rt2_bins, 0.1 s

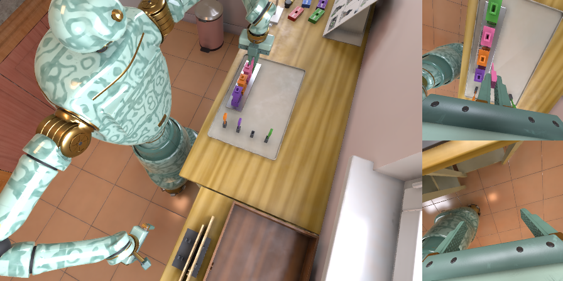R 309 -450 794, 0 0 -100, 0 -100 0, 110. L 413 326 1012, 0 0 -100, 100 8 0, 9. Base. Camera 575 -253 1696, -22 30 -93, 89 44 -7

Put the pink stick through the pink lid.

0 128 128 128 128 128 128 0 120 142 129 128 127 129 241 128 128 128
